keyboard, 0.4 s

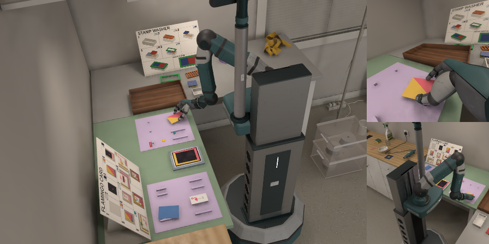R -151 1338 1555, -66 68 -33, -44 0 90, 30, tips 16 15 124, 15 77 125, 6 44 69. Base. Camera 1360, -6 67 74, 100 9 0

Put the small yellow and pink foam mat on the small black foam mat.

> r23 x15 middle 0 0 -3
